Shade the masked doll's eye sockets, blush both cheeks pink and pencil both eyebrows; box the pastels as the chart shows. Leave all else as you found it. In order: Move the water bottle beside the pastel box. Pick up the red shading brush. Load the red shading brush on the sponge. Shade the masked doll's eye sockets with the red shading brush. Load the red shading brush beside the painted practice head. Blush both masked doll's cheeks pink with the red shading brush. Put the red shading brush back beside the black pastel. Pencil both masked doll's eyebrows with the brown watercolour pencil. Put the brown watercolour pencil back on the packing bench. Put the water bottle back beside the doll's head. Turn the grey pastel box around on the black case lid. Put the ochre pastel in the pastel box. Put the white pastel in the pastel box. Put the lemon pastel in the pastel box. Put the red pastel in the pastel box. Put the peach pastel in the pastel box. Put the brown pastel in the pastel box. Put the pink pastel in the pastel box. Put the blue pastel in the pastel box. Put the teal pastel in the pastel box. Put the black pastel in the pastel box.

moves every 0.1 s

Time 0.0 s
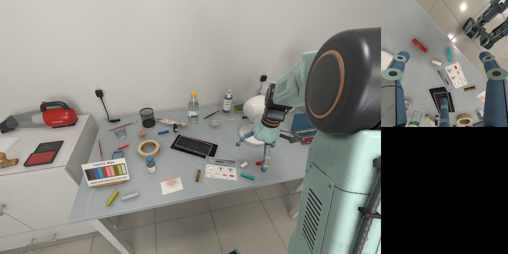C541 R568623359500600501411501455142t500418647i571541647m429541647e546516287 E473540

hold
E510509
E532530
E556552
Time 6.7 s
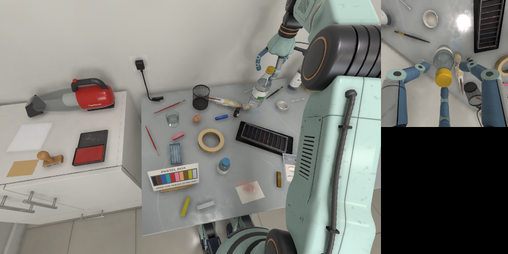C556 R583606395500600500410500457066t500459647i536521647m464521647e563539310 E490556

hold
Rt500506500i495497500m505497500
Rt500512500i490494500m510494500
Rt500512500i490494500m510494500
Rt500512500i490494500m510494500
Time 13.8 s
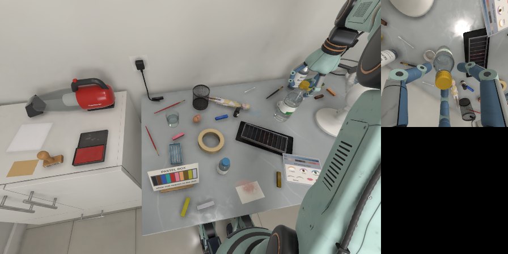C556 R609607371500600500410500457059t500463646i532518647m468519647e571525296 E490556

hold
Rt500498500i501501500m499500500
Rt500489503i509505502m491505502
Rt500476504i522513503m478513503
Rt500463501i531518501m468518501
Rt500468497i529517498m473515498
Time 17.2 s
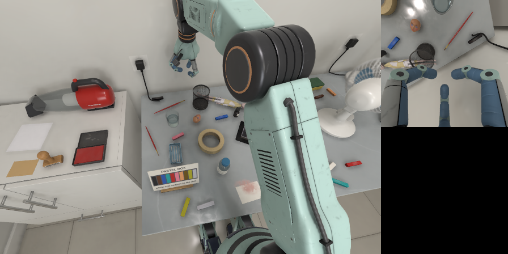C556 R493608396496599514443486581031t500474633i519511632m481511633e527539307 E490556

R482552499m499500500
R493553498500502501500i501501500m499501500
R496548498
R497536499500501501500
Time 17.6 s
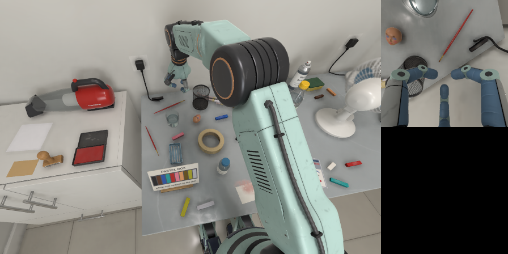C556 R487630395496599514448486584029t500477633i520511632m480511633e523545310 E490556

R498523500
R499511500
hold
R500500500501500500500
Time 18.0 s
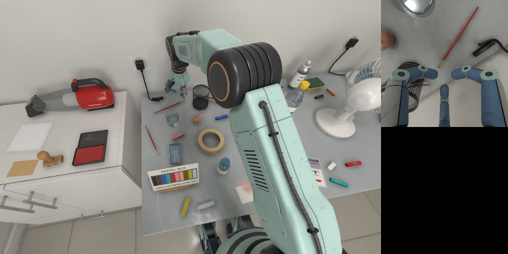C556 R486637395495599514448485584029t500477633i520511632m480511633e523547311 E490556

hold
hold
R493507498497500499500
R485515496495501498500
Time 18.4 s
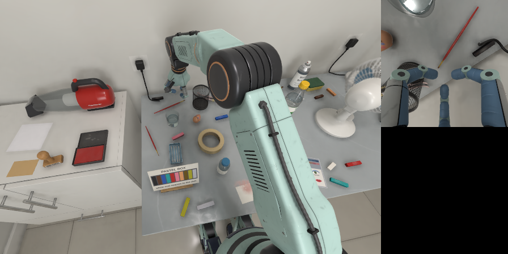C556 R485638395495599513448486584029t500477633i520511632m480511633e522548312 E490556

R476524495493501498500
R472529493491501497500
R477530494492501497500
R483528496495501499500
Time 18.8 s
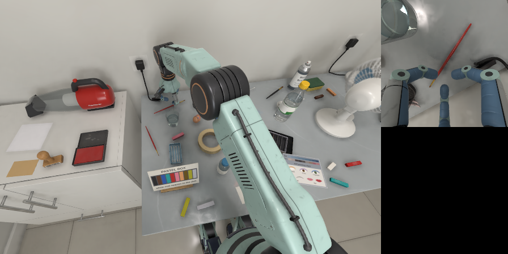C556 R475649392500600502449498586029t500477633i520511632m480511633e514564317 E490556

R492523498498500500500
R497518499
R499510500500500500500
hold
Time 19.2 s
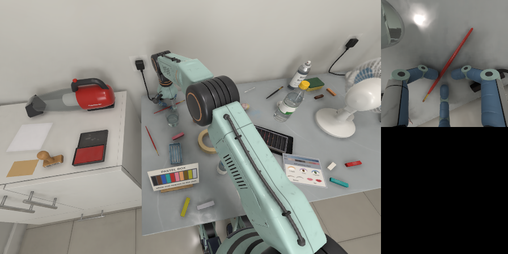C556 R473657392500600500449500586029t500478632i519511632m480511632e512571318 E490556

R500502500
Ri500500501m500500501
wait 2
Rt500499500
R500503499
R500504499m500501501
R501506500
R500500500
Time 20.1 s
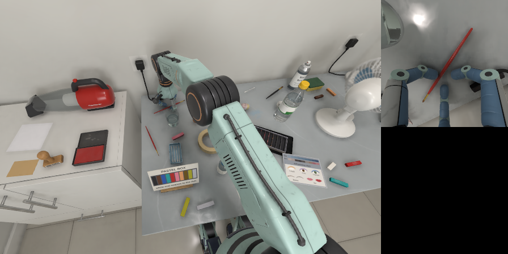C556 R473657392500600500450500586029t500477632i519511632m481511632e512571318 E490556

Rt500500501i501501502
Rm499501502
hold
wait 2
R501501500t500505500i496497500m504497500
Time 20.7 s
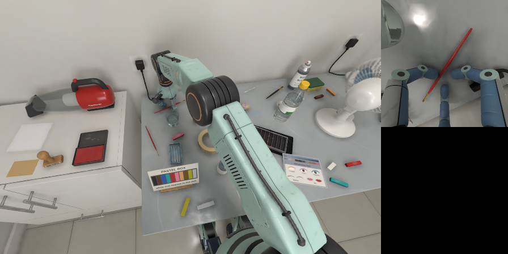C556 R473656392500600500450500586029t500477633i519511633m481511633e512571318 E490556

Ri495497500
Rt500505500m505497500
Rt500504500i495497500m505497500
Rt500504500i496497500m504498500
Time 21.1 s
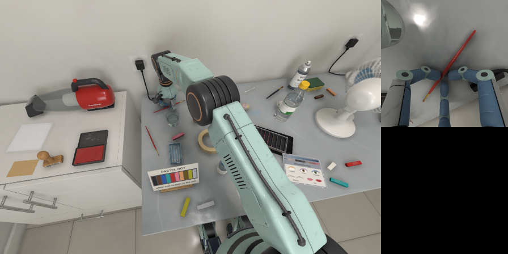C556 R473656392500600500449500586017t500483633i514508633m486508633e512570318 E490556

Rt500504500i495497500m504497500
Rt500504500i495498500m504498500
Rt500504500i495498500m504498500
Rt500500499i496497500m504498500
